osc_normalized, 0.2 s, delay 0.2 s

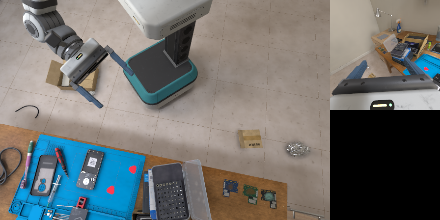R 388 403 1068, -26 91 -33, 96 22 -17, 107. Camera 389 642 1514, -17 -25 -95, -83 55 1

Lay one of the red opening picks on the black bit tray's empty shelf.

[0.199, 0.163, -0.155, -0.078, -0.036, -0.081, 0.02]
